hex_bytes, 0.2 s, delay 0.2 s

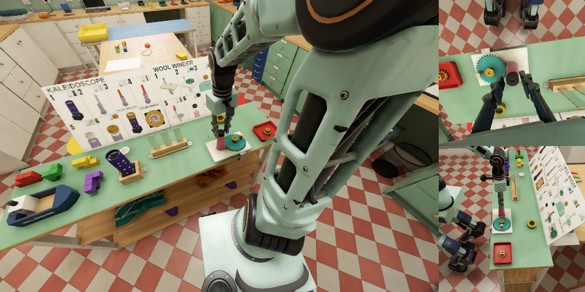R 9 454 425, 0 100 0, -85 0 -53, 40. Camera 1353, 0 80 60, 100 0 0

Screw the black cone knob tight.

7FF80180080A81627CB69
